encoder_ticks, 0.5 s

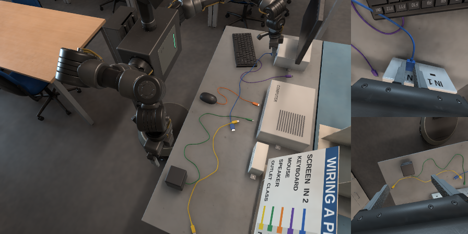R joints 1 143 -2 103 -73 51 110, 350 -540 1176, 0 0 -100, 0 100 0, 110. L joints 103 38 -112 73 -67 6 127, 667 376 903, 25 -1 -97, 0 100 -1, 20. Torso joints 666. Base. Camera 565 -774 1868, -27 45 -85, 92 37 -10
2059,3674,2023,3219,1217,2628,3294,110,3222,2480,772,2884,1284,2115,3493,20,666,0,0,2048

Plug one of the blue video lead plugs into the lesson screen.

2060,3675,2024,3220,1217,2628,3294,110,3221,2481,772,2884,1284,2116,3491,39,666,0,0,2048
